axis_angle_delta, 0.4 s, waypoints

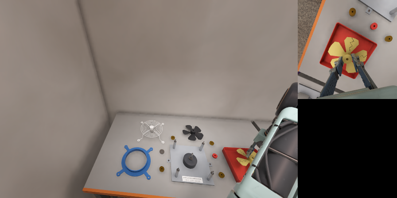R 436 -405 904, -1 0 -100, 70 71 -1, 33. Base. Camera 7 144 1574, 81 9 -59, 11 -99 0

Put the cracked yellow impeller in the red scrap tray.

position: -0.1 0.0 -4.3; gripper: 2.7
base: 0.0 0.0 0.0
